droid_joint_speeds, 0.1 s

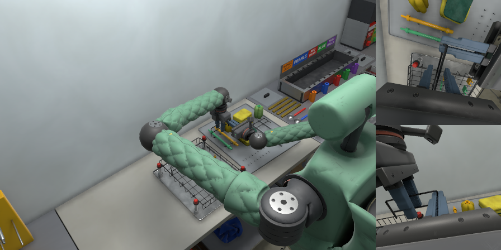R joints 37 51 -68 120 -40 -63 94, 767 -209 1003, 100 1 0, 1 -100 -1, 3. L joints 90 12 -104 89 89 -76 -13, 767 -146 991, 0 1 -100, -100 -1 0, 28. Torso joints 788. Base. Camera -216 740 2171, 62 -43 -66, -61 -79 -6

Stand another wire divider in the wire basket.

[0.00, -0.01, 0.00, -0.01, 0.00, 0.00, 0.00, 1.00, 0.00, 0.00, 0.00, -0.01, 0.00, 0.00, -0.01, 0.97, 0.000, 0.000, 0.000, 0.00]
